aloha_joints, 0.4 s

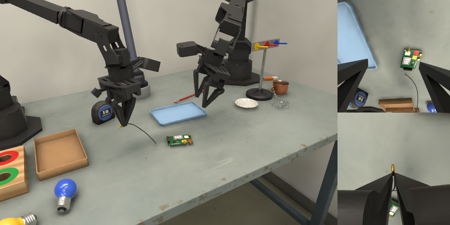R joints 44 13 96 -3 65 -54, 377 -177 107, 11 4 -99, -98 -15 -11, 2. L joints 47 28 75 20 70 -67, 364 52 108, -14 -32 -94, 95 -31 -4, 66. Camera 901 -327 394, -79 41 -45, 47 88 -4
[0.814, 0.482, 1.316, 0.350, 1.218, -1.166, 1.00, 0.768, 0.231, 1.671, -0.052, 1.138, -0.936, 0.04]

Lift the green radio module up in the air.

[0.855, 0.651, 1.080, 0.341, 1.282, -1.101, 1.00, 0.912, -0.053, 1.946, -0.104, 0.961, -1.138, 0.00]
